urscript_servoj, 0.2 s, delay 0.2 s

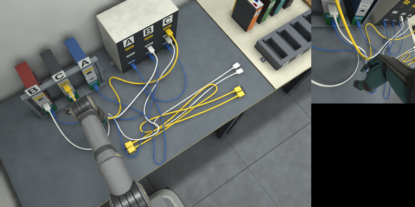R joints -1 17 -5 88 -8 75 62, 474 -24 104, -27 41 -87, 36 -80 -48, 17, tips 13 18 104, 13 60 106, 5 36 62. Torso joints 443. Base. Camera 90 -28 1127, 32 -21 -92, -55 -84 0
servoj([-0.0213, 0.2884, -0.0910, 1.5379, -0.1326, 1.3075, 1.0773])
rq_move(200)
set_thumb([0.013, 0.018, 0.104])
set_index([0.013, 0.060, 0.106])
set_middle([0.005, 0.036, 0.062])
set_torso([0.443])
set_base([0.000, 0.000, 0.0000])

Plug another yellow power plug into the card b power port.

servoj([0.3336, 0.2126, -0.0909, 1.7509, 0.3500, 1.2630, 0.1701])
set_thumb([0.012, 0.018, 0.104])
set_index([0.013, 0.059, 0.106])
set_middle([0.005, 0.037, 0.062])
set_base([0.000, 0.000, -0.0001])
